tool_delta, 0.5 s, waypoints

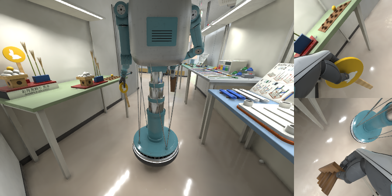R 328 251 1336, 25 57 79, -22 82 -52, 7, tips 16 35 124, 21 57 125, 5 57 125. L -283 336 1227, 16 98 -9, 80 -19 -57, 3, tips 15 -37 124, 20 -55 126, 4 -56 125. Base. Camera 1036, -1 37 93, 100 1 0

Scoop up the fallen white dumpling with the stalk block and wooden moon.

R500499499502499499493t504533483i498481491m500491496 L499499500500500500497t501479492i500515493m500506498 B510569350
